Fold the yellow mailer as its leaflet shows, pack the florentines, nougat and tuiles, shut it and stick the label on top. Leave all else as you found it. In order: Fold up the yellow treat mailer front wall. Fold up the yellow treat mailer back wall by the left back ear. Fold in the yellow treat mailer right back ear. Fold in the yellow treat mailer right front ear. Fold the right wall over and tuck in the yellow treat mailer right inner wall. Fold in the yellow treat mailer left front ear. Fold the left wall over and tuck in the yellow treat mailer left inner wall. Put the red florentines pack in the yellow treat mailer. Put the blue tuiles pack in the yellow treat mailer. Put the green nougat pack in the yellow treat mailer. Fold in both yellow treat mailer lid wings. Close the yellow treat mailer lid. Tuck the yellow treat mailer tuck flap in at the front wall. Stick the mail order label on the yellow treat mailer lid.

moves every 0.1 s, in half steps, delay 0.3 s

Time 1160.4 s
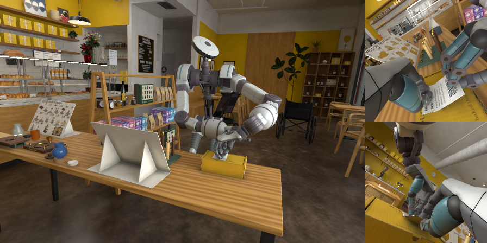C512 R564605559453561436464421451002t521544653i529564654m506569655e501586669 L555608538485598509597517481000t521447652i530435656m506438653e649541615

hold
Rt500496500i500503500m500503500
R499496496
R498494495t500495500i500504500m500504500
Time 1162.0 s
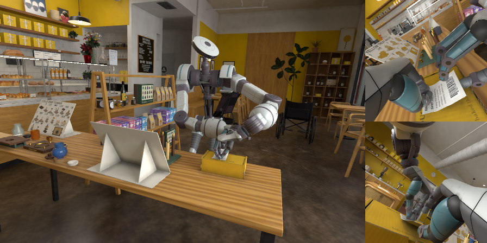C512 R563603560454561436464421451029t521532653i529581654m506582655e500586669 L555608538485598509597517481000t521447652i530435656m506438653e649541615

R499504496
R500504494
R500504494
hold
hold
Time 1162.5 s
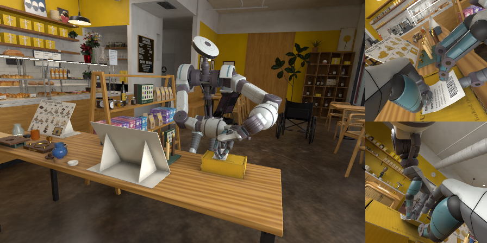C512 R563603559453561436464421451028t522534653i529581654m506582655e500586669 L555608538485598509597517481000t521447652i530435656m506438653e649541615

R503504503
R505504510
R505502517
R504500520 L501520498
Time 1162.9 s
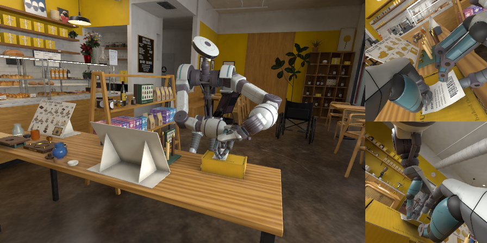C512 R563603559453561436464421451027t522534653i529581654m506582655e501586669 L555608538485598509597517481000t521447652i530435656m506438653e649541615

R496490541e476508509 L499506497
R485478561t500498500i500503500m500502500 L500490500
R461466563t500494500i500506500m500506500 L506476513
R443460554t500491500i500509500m500509500 L512468527i500503498
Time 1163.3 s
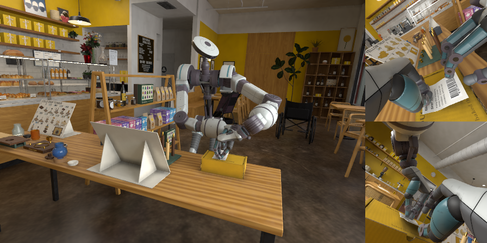C512 R564603563454561436464421451027t522534653i529581654m506582655e500587670 L555608538485598509597517481000t521447652i530435656m506438653e649541615

R429454547t500490500i500510500m500510500 L514482539i500504498
R422454543t500489500i500511500m500511500e429522539 L514504539t502495499i500505498
R417454537t500489500i500511500m500511500e443542561 L510524527t502494498i499507497m500501499
R415456536t500488500i500511500m500511500e442536558 L505532510t502493498
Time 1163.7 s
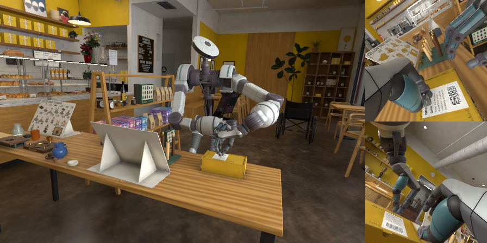C512 R556595575454561436464421450042t522527653i530589654m506589655e489590673 L556603541485598509597516481000t520448652i530436655m506438654e653539616

R415454538t500488500i500511500m500511500e431514540 L500524500t502492498i499508497m501502499
R421454534t500489500i500511500m500510500e428496526 L499510497t502495499i499507498m501501500
R448472522i500507500e454494516 L500506500t501501500i500503499m500499500
R480490510 Lt501502500i500502499m500499500
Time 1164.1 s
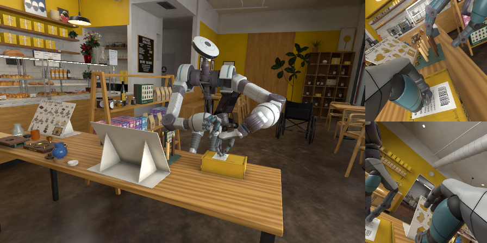C512 R540586583454562436464421450069t521513653i530603655m505603655e476596683 L558607546485598510597516481000t520447652i530435655m505437653e658540620

L502498501
L503488503i500502499
L505476517m500501500
L510472531e535480514
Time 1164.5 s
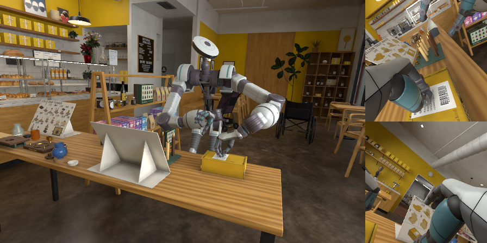C512 R531581587454561436464421450086t521505653i530611655m505611655e466595687 L558608546485598510597516481000t520448652i530435655m506436654e657541620

L515484541e541482521
L516502539
L510522525
L505530510
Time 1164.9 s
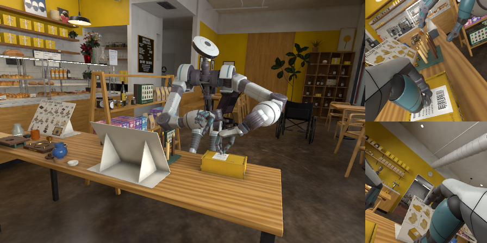C512 R531581587454561436464421451086t521504653i530611655m505611655e466595686 L559604550485598509597516481000t520449652i530435655m506437654e661539621

L500524500
L499510497
L500504500
hold
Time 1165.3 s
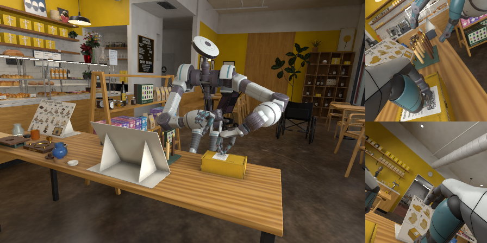C512 R531581587453561436464421451086t521504653i530611655m505611655e466595686 L561608554485598510597516481000t520449652i530435655m506437654e666539624

L500496500
L500484500
L500462500
L506446500t501500500m500499500
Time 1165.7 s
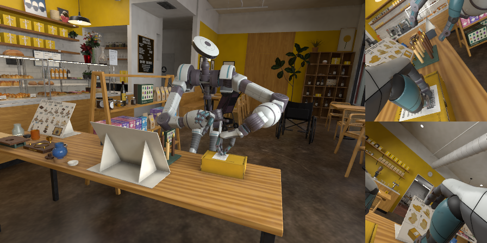C512 R531581587453561436464421451086t521504653i530611655m505611655e466595686 L561608554485598510597517481000t520449652i530435655m506437654e665539624

L527442497t500511502i500490502m500491502e520470503
L547448493t501527503i502466503m499467504e528468510
L571456491t501542501i500455500m500457501e536472519
L584458489t501534499i499467498m500468498e537474521
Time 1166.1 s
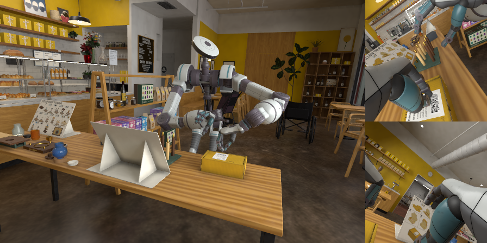C512 R531581587453561436464421451086t521504653i530611655m505611655e466595686 L562600554485598509597516481000t520449652i530435655m506436654e666537624

L593462488t500523498i499483497e538474524
L591462487m500492499e535476523
L591460489t500504500e533476522
L589462488m500496500e529476521
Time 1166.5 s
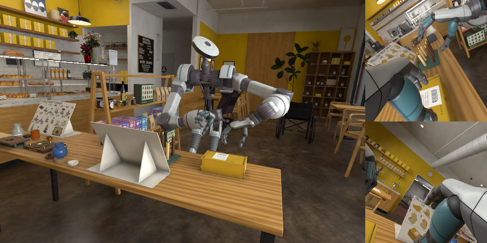C512 R531581587454561436464421451086t521504653i530611655m505611655e466595686 L577591552485598509597517481076t521489654i530392656m506395655e673531628

L591462487i499500500
L585462487
L556476492
hold
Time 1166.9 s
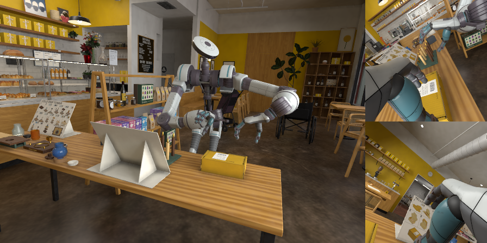C512 R531581587453561436464421451086t521504653i530611655m505611655e466595686 L595583550485598509597517481087t521496653i530388655m506389655e680526632

hold
hold
L500500500
hold
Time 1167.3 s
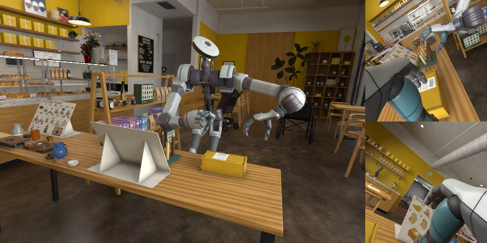C512 R532581587453561436464421451086t521504653i530611655m505611655e466595686 L605579548485598510597517481087t521496654i529388655m506388655e684524635

hold
R501498503 L502500501
hold
hold
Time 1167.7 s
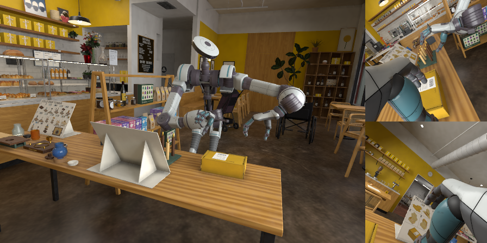C512 R531581587453561436464421451086t521504653i530611655m505611655e466595686 L605579548485598510597517481087t521496654i529388655m506388655e683524635

hold
hold
hold
hold
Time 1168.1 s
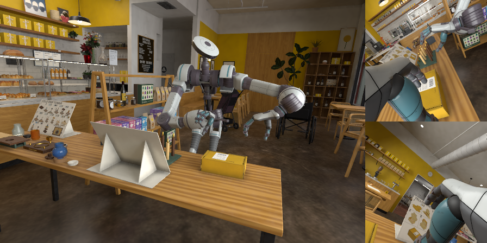C512 R531581587453561436464421451086t521504653i530611655m505611655e466595686 L605579548485598510597517481087t521496654i529388655m506388655e684523635

hold
hold
hold
hold
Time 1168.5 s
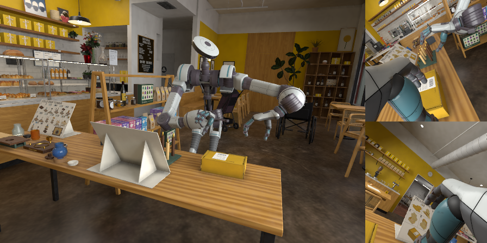C512 R532581587453561436464421451086t521504653i530611655m505611655e466595686 L605579548485598510597517481087t521496654i529388655m506388655e684524635

hold
hold
hold
hold
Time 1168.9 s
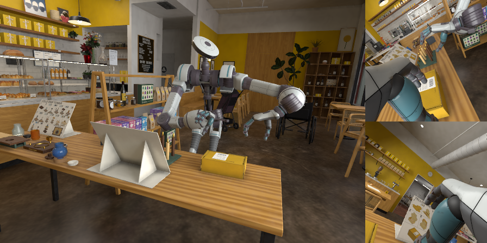C512 R532581587453561436464421451086t521504653i530611655m505611655e466595686 L605579548485598510597517481087t521496654i529388655m506388655e684524635

done
